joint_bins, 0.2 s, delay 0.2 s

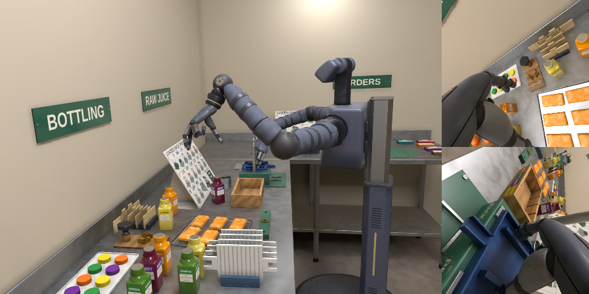R joints 88 53 -99 110 106 -41 -68, 499 -107 915, 39 12 -91, -28 96 1, 96, tips 16 -10 124, 24 103 125, 6 103 125, -10 40 64, -21 39 58. L joints 88 77 -47 91 61 -112 26, 449 564 1167, -20 8 -98, -84 -52 13, 96, tips 15 12 123, 24 -105 124, 6 -106 125, -10 -40 66, -21 -39 60. Torso joints 660. Base. Camera -156 1631 1414, 44 -87 -21, -90 -44 -5

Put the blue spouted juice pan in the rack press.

142 139 139 144 135 113 141 255 128 128 128 128 128 128 128 128 128 128 128 129 128 128 128 127 128 128 128 128 129 128 255 128 128 128 128 128 128 128 128 128 128 128 128 128 128 128 128 128 128 128
